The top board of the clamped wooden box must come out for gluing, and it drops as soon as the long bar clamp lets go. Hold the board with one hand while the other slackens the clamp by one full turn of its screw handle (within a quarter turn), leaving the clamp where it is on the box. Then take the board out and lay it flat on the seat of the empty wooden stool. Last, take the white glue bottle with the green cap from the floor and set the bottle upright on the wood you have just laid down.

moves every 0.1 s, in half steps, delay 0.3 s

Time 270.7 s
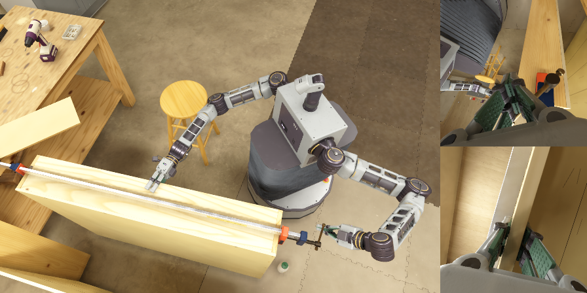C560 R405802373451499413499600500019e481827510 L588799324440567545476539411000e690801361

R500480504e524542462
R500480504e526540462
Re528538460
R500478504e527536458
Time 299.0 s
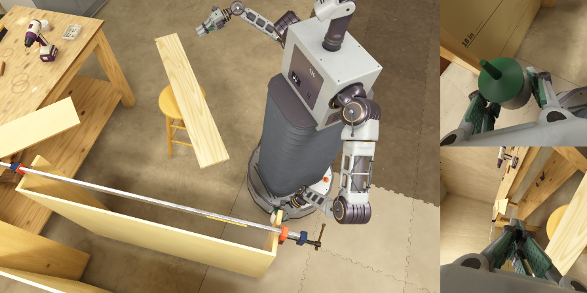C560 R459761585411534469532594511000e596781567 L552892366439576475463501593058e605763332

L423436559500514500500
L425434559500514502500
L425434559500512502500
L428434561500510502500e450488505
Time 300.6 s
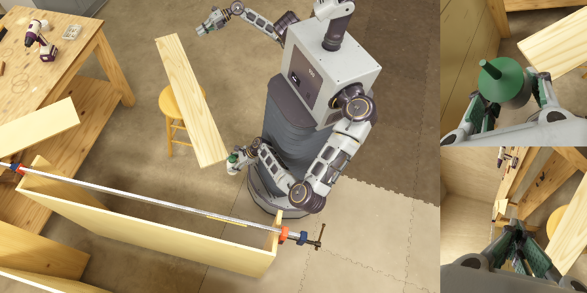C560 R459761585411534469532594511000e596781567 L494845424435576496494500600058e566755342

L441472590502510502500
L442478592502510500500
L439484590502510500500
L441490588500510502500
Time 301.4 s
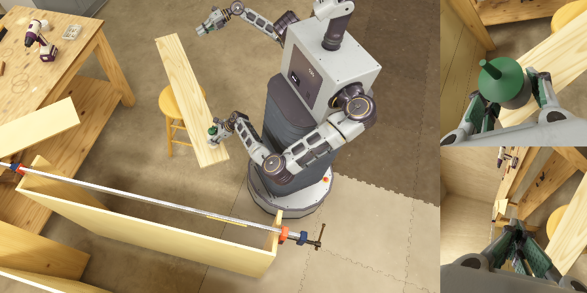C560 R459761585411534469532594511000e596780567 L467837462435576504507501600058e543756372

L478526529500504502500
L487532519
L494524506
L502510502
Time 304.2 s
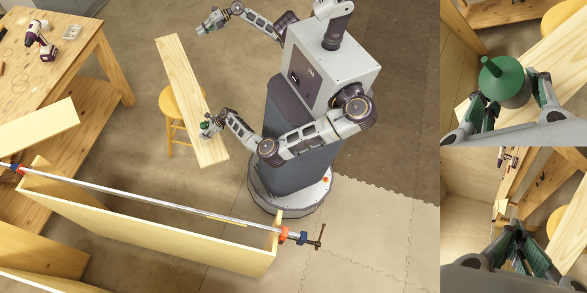C560 R459761585411534469532594511000e596780567 L456847476435576508512500599058e540761393

hold
hold
hold
L506490500
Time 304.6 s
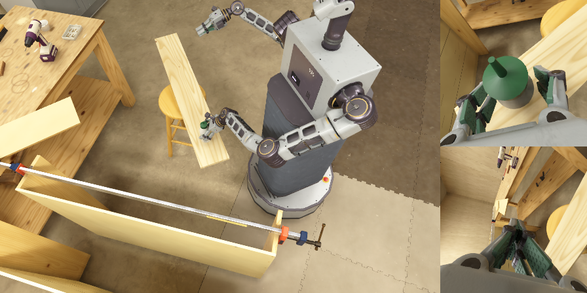C560 R459761585411534469532594511000e596780567 L457846476435576508512500599092e540761392

L516474497
L528456494500500500507
L540440494
L548430493500502500512
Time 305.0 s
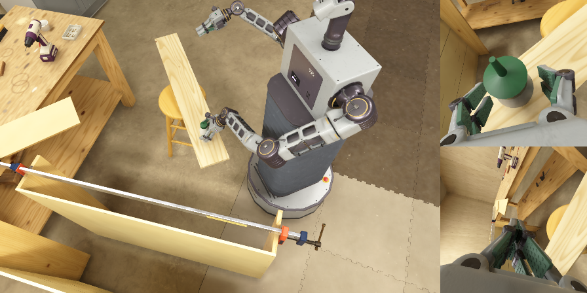C560 R459761585411534469532594511000e596780567 L457846476435576508512500599095e540760392

L550426493
L546430493500500500503
L540440496
L532454496
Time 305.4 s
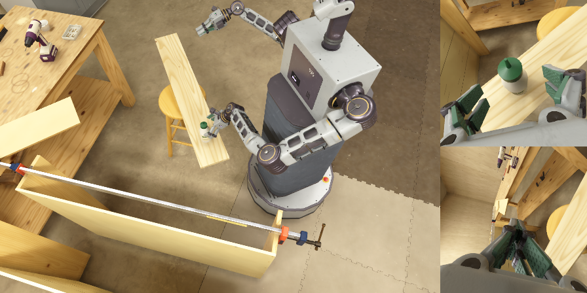C560 R459761585411534469532594511000e596780567 L466833475435576508513500599108e539757384

L524466499
L516478497
L508488500
hold
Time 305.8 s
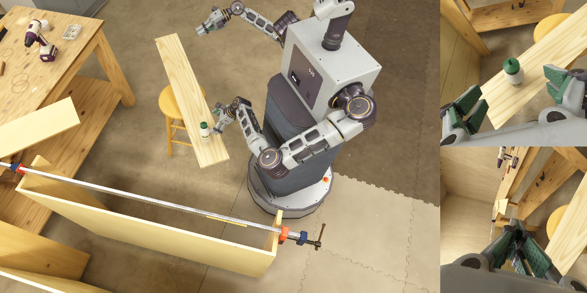C560 R459761585411534469532594511000e596780567 L473822474435576508513500599110e539753377

hold
hold
hold
hold
hold
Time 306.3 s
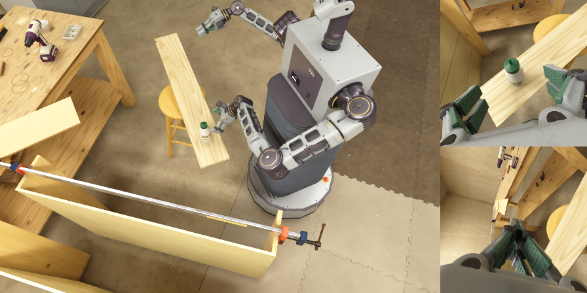C560 R459761585411534469532594511000e596780567 L474821474435576508513500599110e539752376

L504496500
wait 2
L502498500
R502496498500500500540
R502496498500500500540
R504496500500500500540
R504496500500500500540
R504496500500500500540
R502496498500500500540
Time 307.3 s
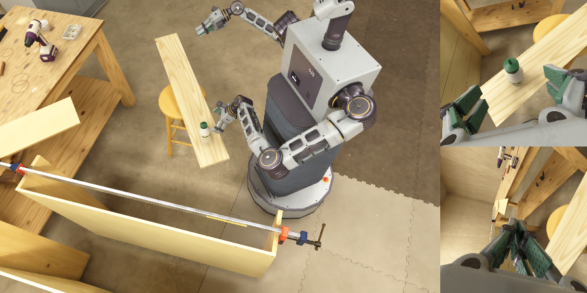C560 R459761585411534469532594511009e596780567 L475821474435576508513500599110e539752376

R502496498500500500540
R502496498500500502532
hold
hold
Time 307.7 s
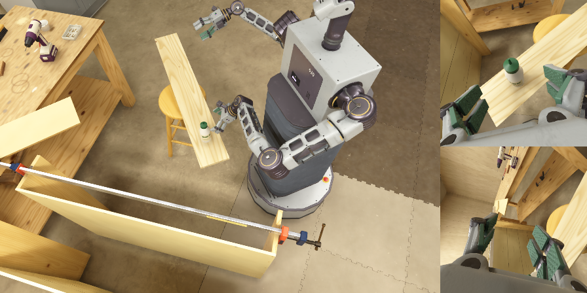C560 R459761585411534469532594511080e596780567 L475821474435576508513500599110e539752376

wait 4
R506496498
hold
hold
hold
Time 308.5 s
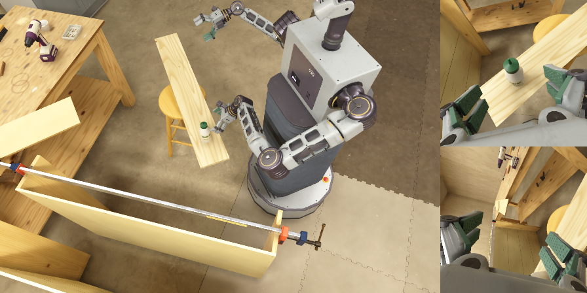C560 R459761585411534469532594511112e596781566 L475821474435576508513500599110e539752376

hold
hold
hold
hold
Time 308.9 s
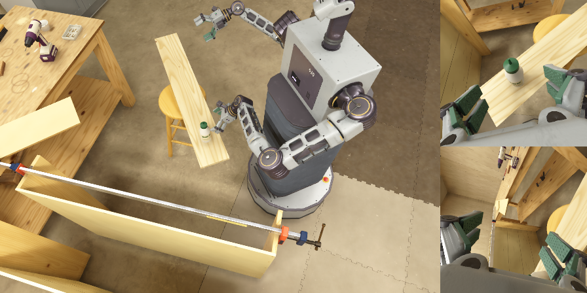C560 R460761585411534469532594511112e596781566 L475821474435576508513500599110e539752376

hold
hold
hold
hold
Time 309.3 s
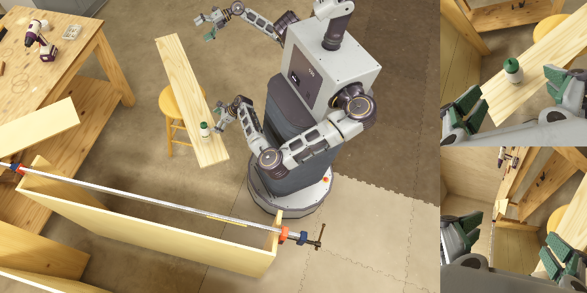C560 R460761585411534469532594511112e596781566 L475821474435576508513500599110e539752376

hold
hold
hold
hold
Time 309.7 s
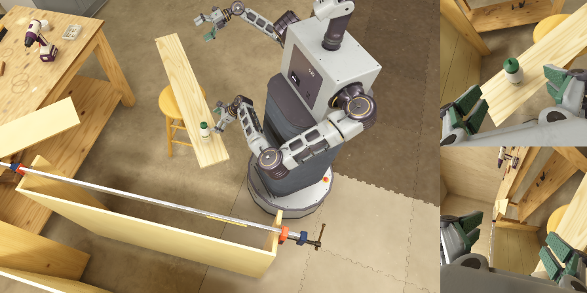C560 R460761585411534469532594511112e596781566 L475821474435576508513500599110e539752376

done
